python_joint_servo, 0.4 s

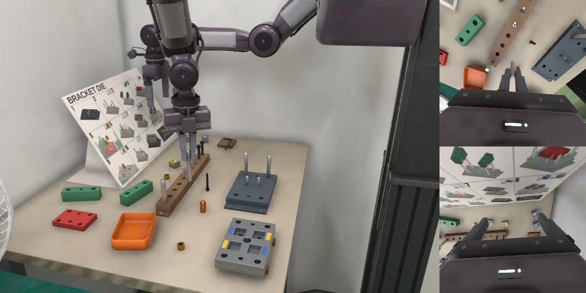R joints 42 0 0 53 -1 -94 1, 650 -225 189, 0 0 -100, 0 -100 0, 110. L joints 87 23 -120 97 -59 -7 102, 425 91 144, 0 0 -100, -87 -49 0, 11. Torso joints 884. Camera 108 883 531, 26 -88 -39, -96 -28 -1
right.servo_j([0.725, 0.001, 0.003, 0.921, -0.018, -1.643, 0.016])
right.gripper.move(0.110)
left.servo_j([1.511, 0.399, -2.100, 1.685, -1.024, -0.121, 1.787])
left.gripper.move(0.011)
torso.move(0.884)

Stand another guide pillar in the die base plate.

right.servo_j([0.726, 0.001, 0.002, 0.916, -0.018, -1.639, 0.016])
left.servo_j([1.419, 0.336, -2.115, 1.861, -1.030, -0.305, 2.007])
left.gripper.move(0.000)
